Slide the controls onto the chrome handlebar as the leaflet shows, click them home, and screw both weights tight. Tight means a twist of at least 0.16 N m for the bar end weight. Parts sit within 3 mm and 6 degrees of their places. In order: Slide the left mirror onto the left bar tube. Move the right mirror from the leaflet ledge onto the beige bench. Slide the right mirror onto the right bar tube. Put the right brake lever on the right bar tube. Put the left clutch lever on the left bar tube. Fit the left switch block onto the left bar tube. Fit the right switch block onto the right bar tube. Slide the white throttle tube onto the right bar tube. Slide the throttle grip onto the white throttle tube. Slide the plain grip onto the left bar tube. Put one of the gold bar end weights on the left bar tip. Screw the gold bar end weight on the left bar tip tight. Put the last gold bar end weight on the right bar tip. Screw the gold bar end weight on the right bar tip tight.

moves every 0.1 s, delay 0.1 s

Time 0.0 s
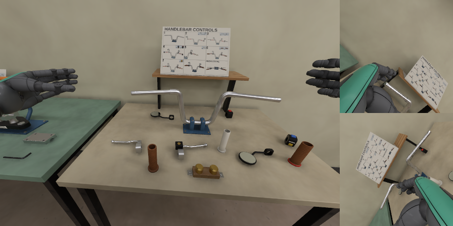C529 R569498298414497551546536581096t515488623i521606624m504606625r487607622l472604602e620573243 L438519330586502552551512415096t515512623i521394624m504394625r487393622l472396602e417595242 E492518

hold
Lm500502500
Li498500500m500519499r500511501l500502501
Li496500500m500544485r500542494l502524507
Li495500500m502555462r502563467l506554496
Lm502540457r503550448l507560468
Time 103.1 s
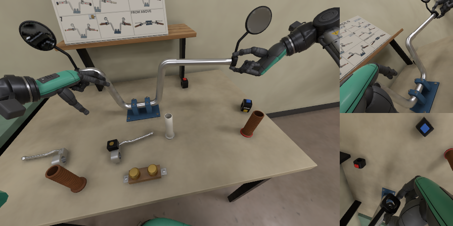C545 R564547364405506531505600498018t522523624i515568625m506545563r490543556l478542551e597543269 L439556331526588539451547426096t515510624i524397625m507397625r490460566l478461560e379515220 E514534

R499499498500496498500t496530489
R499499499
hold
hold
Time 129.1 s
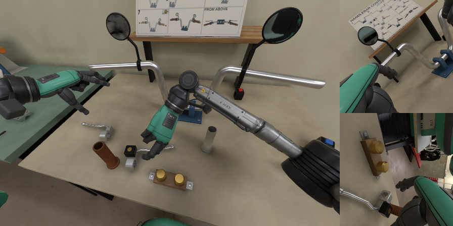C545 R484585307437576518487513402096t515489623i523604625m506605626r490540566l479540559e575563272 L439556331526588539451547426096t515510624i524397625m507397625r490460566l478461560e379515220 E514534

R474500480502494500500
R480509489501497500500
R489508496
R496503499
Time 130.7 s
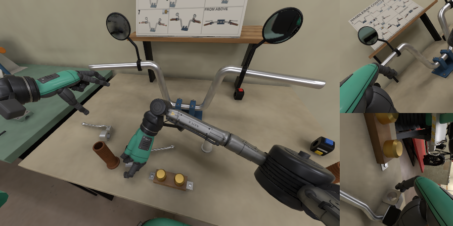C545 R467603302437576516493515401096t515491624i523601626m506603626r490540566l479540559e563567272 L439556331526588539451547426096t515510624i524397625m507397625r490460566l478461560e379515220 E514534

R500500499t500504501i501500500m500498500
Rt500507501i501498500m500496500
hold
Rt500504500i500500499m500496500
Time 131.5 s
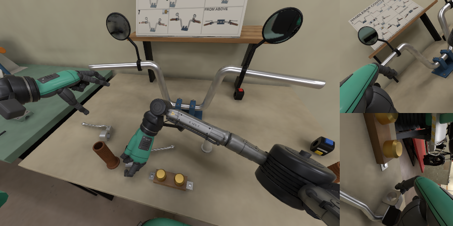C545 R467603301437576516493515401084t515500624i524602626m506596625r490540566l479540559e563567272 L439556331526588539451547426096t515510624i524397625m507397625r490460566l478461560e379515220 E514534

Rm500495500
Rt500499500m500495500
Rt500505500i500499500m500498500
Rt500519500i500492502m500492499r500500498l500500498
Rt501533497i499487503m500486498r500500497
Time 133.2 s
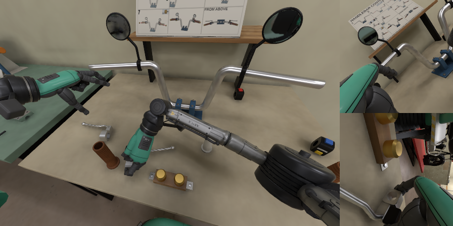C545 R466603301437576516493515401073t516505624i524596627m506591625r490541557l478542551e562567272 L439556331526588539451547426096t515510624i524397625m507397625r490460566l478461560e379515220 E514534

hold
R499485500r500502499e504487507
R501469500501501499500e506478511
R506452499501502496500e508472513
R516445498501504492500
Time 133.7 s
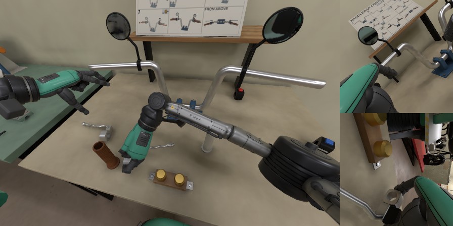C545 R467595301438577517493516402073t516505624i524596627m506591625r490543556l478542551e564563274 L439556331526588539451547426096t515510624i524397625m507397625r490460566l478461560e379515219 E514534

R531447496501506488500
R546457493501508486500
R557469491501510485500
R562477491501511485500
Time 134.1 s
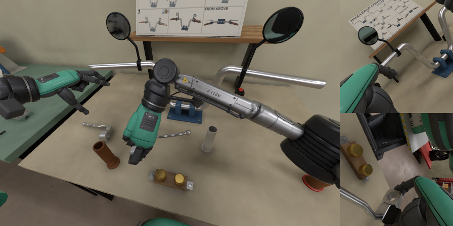C545 R481575299453585524486519403073t515505624i524596627m506591625r490543556l478542551e572551277 L439556331526588539451547426096t515510624i524397625m507397625r490460566l478461560e379515219 E514534

R564484491501512486500
R565488490501512487500
R566491490501513489500
R566492490501513490500
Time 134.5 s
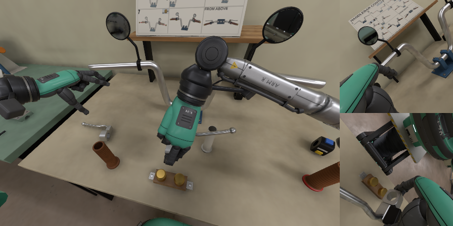C545 R508569295474591532474525407073t515505624i524596627m506591625r490543556l478542551e591544272 L439556331526588539451547426096t515510624i524397625m507397625r490460566l478461560e379515219 E514534

R567494490501514492500
R567495490502515494500
R567496490503516496500
R567497490503516498500
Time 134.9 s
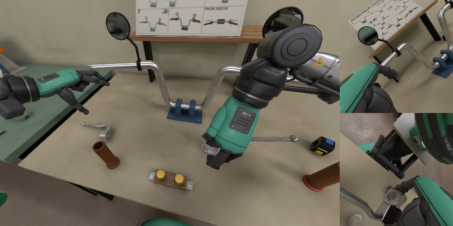C545 R539566291491592539456531416073t515506624i524596627m506591625r490543556l478542551e615540252 L439556331526588539451547426096t515510624i524397625m507397625r490460566l478461560e379515219 E514534

R568497489504515501500
R568496489504515504500
R568495488505514507500
R567494487506513509500
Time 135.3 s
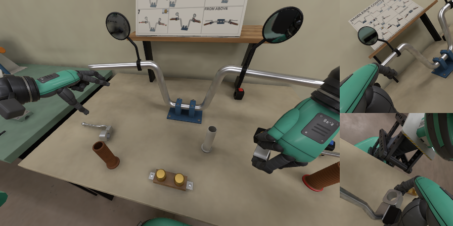C545 R567564286495588546437533430073t515506624i524596627m506591625r490543556l478542551e628536221 L439556331526588539451547426096t515510624i524397625m507397625r490460566l478461560e379515219 E514534

R567492485506512511500
R567489485506510513500
R567485486507509514500
R565482487507507515500
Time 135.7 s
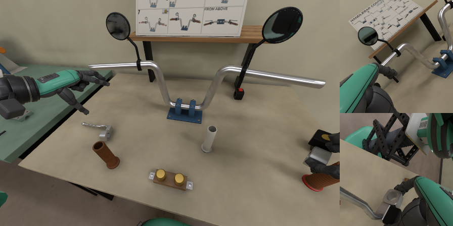C545 R591561281488583555424528441073t515506624i524596627m506591625r490543556l478542551e628527196 L439556331526588539451547426096t515510624i524397625m507397625r490460566l478461560e379515220 E514534

R561478494505504513500
R555475502503502510500
R541477512501500505500
R526482517499499502500
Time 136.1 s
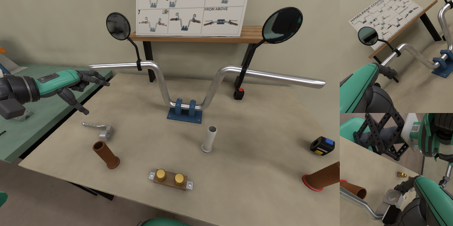C545 R614551279477575562417518448073t515505624i524596627m506591625r490543556l478542551e625522186 L439556331526588539451547426096t515510624i524397625m507397625r490460566l478461560e379515220 E514534

R511489513
R502495506499500500500
hold
hold
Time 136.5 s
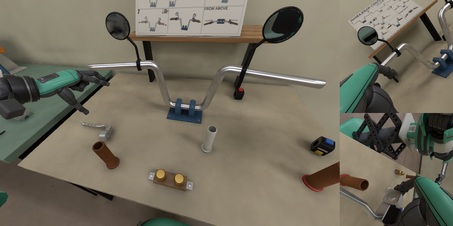C545 R619547283475576561417515447073t515505624i524596627m506591625r490543556l478542551e628526194 L439556331526588539451547426096t515510624i524397625m507397625r490460566l478461560e379515219 E514534

hold
hold
R500500501
hold
Ri498491501m500481498
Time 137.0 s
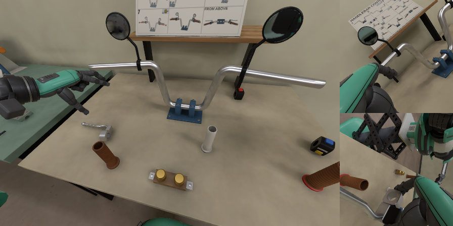C545 R619547283476576561417516447073t515505624i524596627m506591625r490543556l478542551e628526194 L439556331526588539451547426096t515510624i524397625m507397625r490460566l478461560e379515219 E514534

hold
hold
B499498503
B497493510
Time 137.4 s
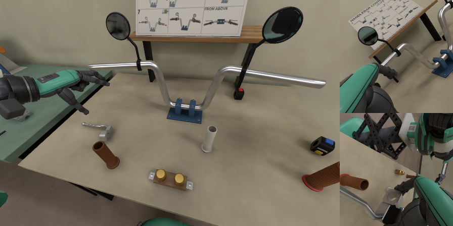C545 R619547283476576561417516447073t515506624i523596627m506591626r490543556l478542551e628526195 L439556331526588539451547426096t515510624i524397625m507397625r490460566l478461560e379515220 E514534

B495485520
B492476531
B489468541
B487462549
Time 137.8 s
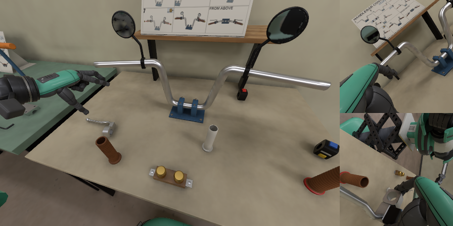C545 R619547283476576560417516447073t515506624i523596627m506591626r490543556l478542551e630526195 L439556331526588539451547426096t515510624i524397625m507397625r490460566l478461560e381515216 E514534

B486457555
B485454560
B484452563
B484451563
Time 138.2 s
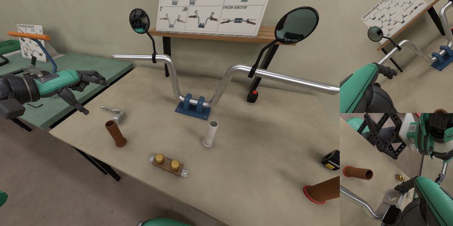C545 R619547283476576561417516447073t515506624i523596627m506591626r490543556l478542551e628526195 L439556331526588539451547426096t515510624i524397625m507397625r490460566l478461560e379515220 E514534

B485452562
B486455558
B486460552
B488466544
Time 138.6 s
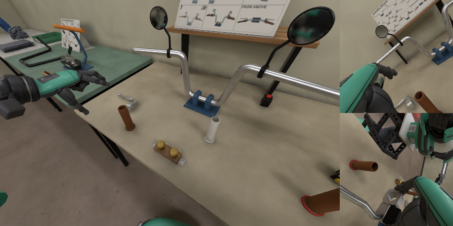C545 R619548283475576561417516447073t515506624i523596627m506591626r490543556l478542551e628526195 L439556331526588539451547427096t515510624i524397625m507397625r490460566l478461560e379515220 E514534

B491473536
B493481525
B496489514
hold
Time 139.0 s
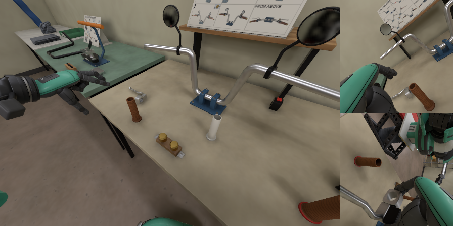C545 R619548283475576561417516447073t515506624i523596627m506591626r490543556l478542551e627526195 L439556331526588539451547427096t515510624i524397625m507397625r490460566l478461560e379515220 E514534

Rt500534495m501481497
hold
hold
hold
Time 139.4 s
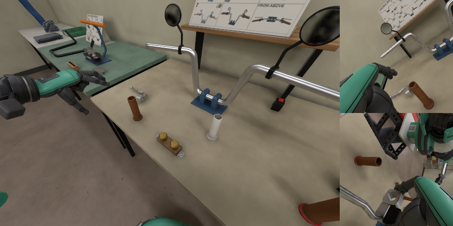C545 R619547283476576560417516447073t515506624i523596627m506591626r490543556l478542551e628526194 L439556331526588539451547426096t515510624i524397625m507397625r490460566l478461560e379514219 E514534

hold
hold
hold
E492497
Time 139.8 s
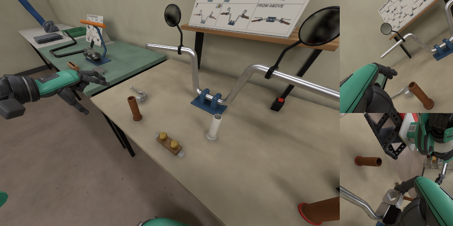C545 R619548283476576561417516447073t515506624i523596627m506591626r490543556l478542551e628526195 L439556331526588539451547426096t515510624i524397625m507397625r490460566l478461560e379515220 E514534

E469491
E435482
E402474
E380468
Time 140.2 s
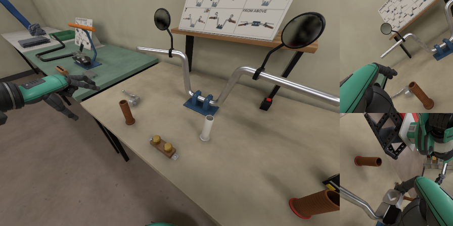C543 R613548294470576558422516439073t515506624i523596627m506591626r490543556l478542551e630527206 L429557324522588541458547422096t515510624i524397625m507397625r490460566l478461560e380515207 E509533

E375467
E389470
E420478
hold
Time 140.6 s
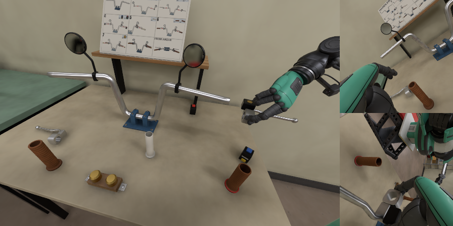C534 R563551338445576535464516408073t515506624i523596627m506591626r490543556l478542551e623530271 L389560271498588547504547412096t515510624i524397625m507397625r490460566l478461560e407518145 E478525

hold
hold
hold
hold
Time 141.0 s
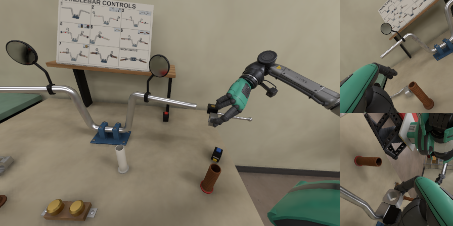C532 R551552343441576529474516405073t515506624i523596627m506591626r490543556l478542551e617531283 L385561258493588546513547413096t515510624i524397625m507397625r490460566l478461560e416519135 E472523

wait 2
R492494510
R485488519500499500500
R479487524
R480489521500499500500t501535495i499492501
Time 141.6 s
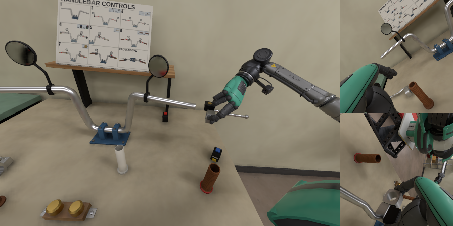C532 R548550347441576528474515405073t515506624i523596627m506591626r490543556l478542551e613534289 L385561258493588546513547413096t515510624i524397625m507397625r490460566l478461560e415519135 E471523

R487493512
hold
hold
R501498499
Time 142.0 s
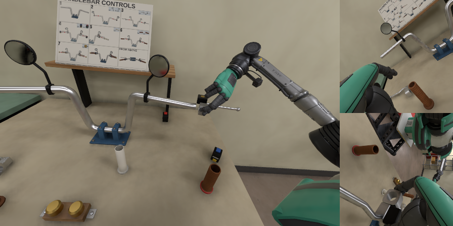C532 R543547353441576527476515404073t515506625i524596627m506591626r490543556l478542551e607537297 L385561258493588546513547412096t515510624i524397625m507397625r490460566l478461560e416519135 E471523

hold
R497498503
R494498505
hold
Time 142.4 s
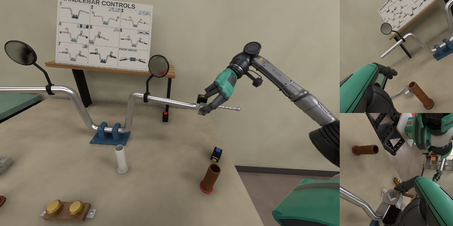C532 R543547353441576527475515404073t515506625i524596627m507591626r490543556l478542551e607537297 L385561258493588546513547413096t515510624i524397625m507397625r490460566l478461560e416519135 E471523

R498499501
hold
hold
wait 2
R501499499
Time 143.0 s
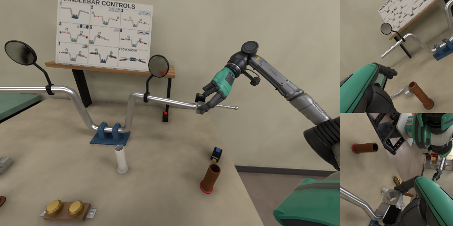C532 R541547354441576527475515404073t515506625i524596627m507591626r490543556l478542551e605538299 L385561258493588546513547413096t515510624i524397625m507397625r490460566l478461560e416519135 E471523

hold
hold
hold
R499499500
R498499501500501500500
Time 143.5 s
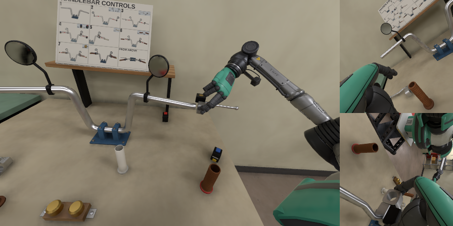C532 R541547354441576527475515404073t515506625i524596627m507591626r490543556l478542551e605538298 L385561258493588546513547413096t515510624i524397625m507397625r490460566l478461560e416519135 E471523

R496499501
R495499501
R495499501
R495499501
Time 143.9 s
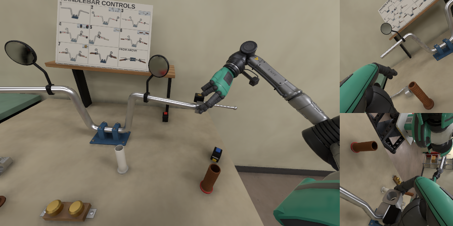C532 R540547355441576528474515404073t515506625i524596627m507591626r490543556l478542551e605538299 L385561258493588546513547413096t515510624i524397625m507397625r490460566l478461560e416519135 E471523

R494499501t502535495m500481497
R494499501
R495499501
R495499501
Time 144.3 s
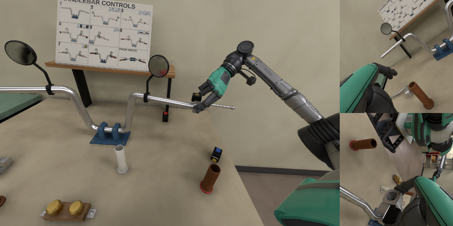C532 R537547355441576528475515404073t516506625i524596627m506591626r490543556l478542551e603538300 L385561258493588546513547413096t515510624i524397625m507397625r490460566l478461560e416519135 E471523

R495499501
R494499501
hold
R498498500
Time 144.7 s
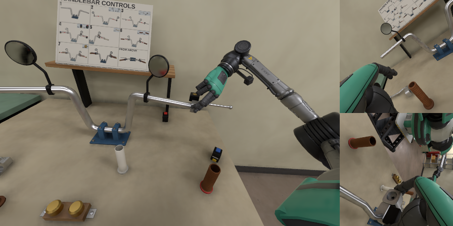C532 R535547356441576528475515404073t516506625i524596627m506591626r490543556l478542551e602539302 L385561258493588546513547413096t515510624i524397625m507397625r490460566l478461560e416519135 E471523

hold
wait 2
R490499502501499503500t501529497i498496501m500485498
R481500504502499507500t500525498i498498500m500487498
R477501505502498512500t499522499i498499500m500488499
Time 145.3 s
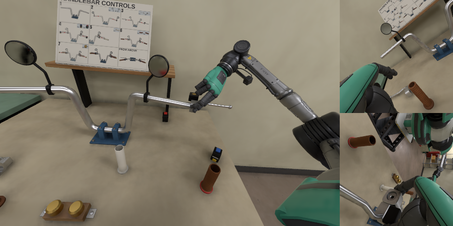C532 R534547356440575528475515404073t516506625i524596627m506591626r490543556l478542551e601539302 L385561258493588546513547413096t515510624i524397625m507397625r490460566l478461560e416519135 E471523

R480501505503498515500t499520499i499499500
R481501504504497517500t498518499i500499500m500488499
R482502504505498517500t498517499m500489499
R480502505505498517500
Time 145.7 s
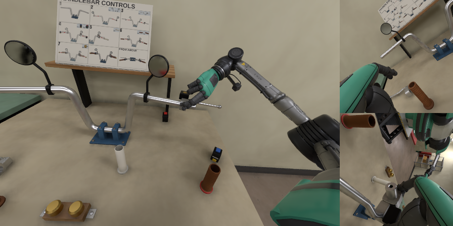C532 R525547359426561529475514404074t517506625i523597627m507591626r490543556l478542551e600542303 L385561258493588546513547413096t515510624i524397625m507397625r490460566l478461560e416519135 E471523

R477502506504498516500t498516500i500499500m500490499
R472502507503498512500i501500500
R468501508502499507500
R467500508t498516499m499491499
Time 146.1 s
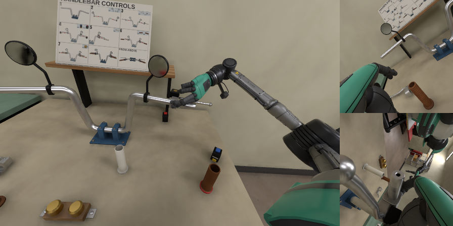C532 R515547361414542529475515404074t516505625i523597627m507591626r490543556l478542551e598545304 L385561258493588546513547413096t515510624i524397625m507397625r490460566l478461560e415519135 E471523

R467500507
R470499507t497515499
R474499506
R484499503
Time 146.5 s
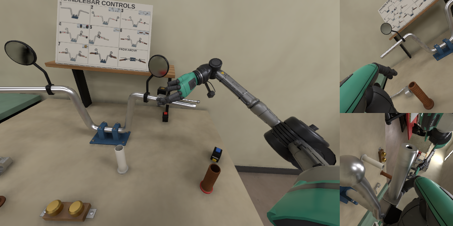C532 R502547365413540529475514404074t516505625i523598627m507591626r490543556l478542551e589548309 L385561258493588546513547413096t515510624i524397625m507397625r490460566l478461560e416519135 E471523

hold
R499499499
hold
Rt499519499i500497501m500488499
R498499500t500534495i500489502m499481497r500499501l501499501
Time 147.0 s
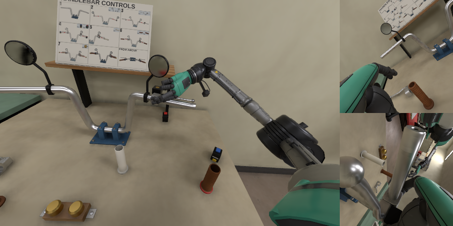C532 R498547366413540529475515404074t516505625i523598627m507591626r490543556l478542551e586548311 L385561258493588546513547413096t515510624i524397625m507397625r490460566l478461560e416519135 E471523

R497499500t501546490i499483502m499475495r500500501
R496499500t501546490i499483502m499474495l501500500
R496499500t501546489m499473494r500501499l500500499
R496499500i500485501
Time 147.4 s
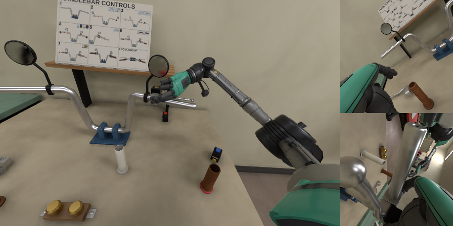C532 R497547366413540529475515404071t516507625i523594627m507591626r490543557l479542552e585548311 L385561258493588546513547413096t515510624i524397625m507397625r490460566l478461560e416519135 E471523

R496499500
R497499500
hold
hold
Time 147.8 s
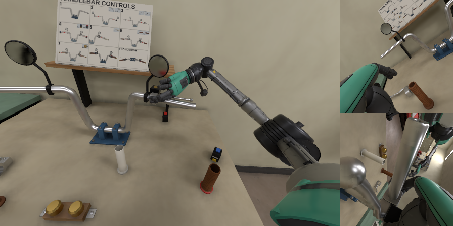C532 R496547366413540529475515404070t516507625i524594627m507591626r490543556l478541551e584548311 L385561258493588546513547413096t515510624i524397625m507397625r490460566l478461560e416519135 E471523

hold
R498499499
R497499500499500500500
R495500500
R494500500
R494499500
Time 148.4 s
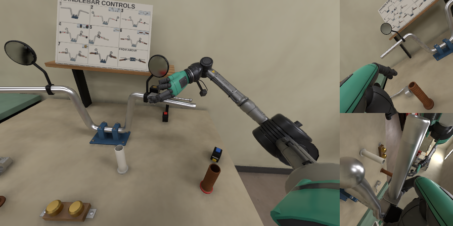C532 R495547367413540529475514404070t516507625i524594627m507591626r490543556l478541551e583548312 L385561258493588546513547413096t515510624i524397625m507397625r490460566l478461560e416519135 E471523

R494499501
R493499501
R492500501
R491500501500499501500
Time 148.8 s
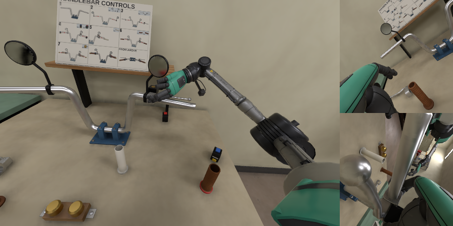C532 R494547367413541529474514404070t516508625i524595627m507592626r490543556l478541551e582548313 L385561258493588546513547413096t515510624i524397625m507397625r490460566l478461560e415519135 E471523

R489500501
R487500502
R486500502
R484500502t502545488i498481501m498474495l500501500
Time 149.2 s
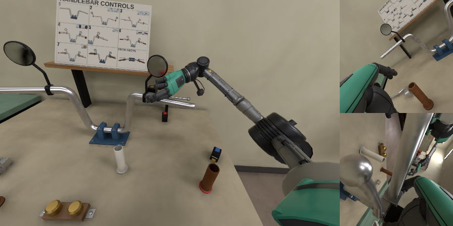C532 R492547368413540529475514404070t517508625i524595627m508592625r490543556l478541551e580548313 L385560258493588546513547413096t515510624i524397625m507397625r490460566l478461560e415519135 E471523

R482501502
R496500500500500500500 B500500500
R497501500
hold
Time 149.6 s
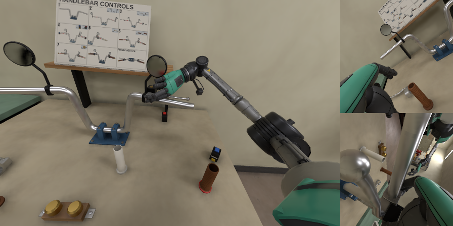C532 R492547368413540529475514404069t520508625i525595627m505589625r490543556l478542551e579548313 L385560258493588546513547413096t515510624i524397625m507397625r490460566l478461560e414519136 E471523

hold
hold
hold
R497502499
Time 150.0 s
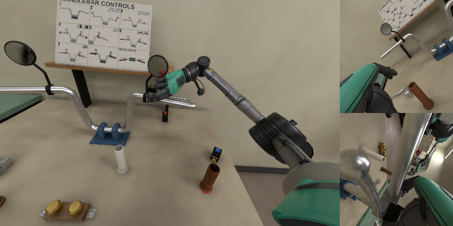C532 R493547368413540529474514404068t519508624i525595627m505589625r490543556l478542551e581548313 L385561258493588546513547413096t515510624i524397625m507397625r490460566l478461560e415519135 E471523

R500502498
R502502498499499500500
R503502497
R503501497500499500500
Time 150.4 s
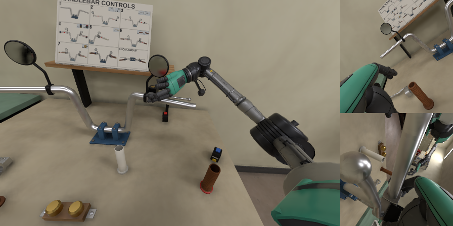C532 R494547367413540529474513404068t518508624i525595627m504589625r490543556l478542551e582548312 L385561258493588546513547412096t515510624i524397625m507397625r490460566l478461560e416519135 E471523

hold
hold
R501499499500500500500
Rm502478496
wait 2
R501499499500500500500
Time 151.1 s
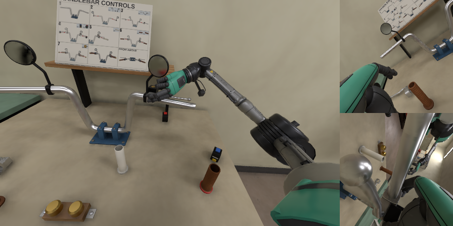C532 R494547367413539529474513404069t518508625i525595627m505589625r490543556l478542551e582548312 L385561258493588546513547413096t515510624i524397625m507397625r490460566l478461560e416519135 E471523

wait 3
R500499499
Rt500545489i496480502
hold
hold
Rt500536493i498484501m501482497
Rt500514499i499494501m501493499
Rt500499500i500501500m500501500
Rt500499500
Rt499499500i500501500m500502500
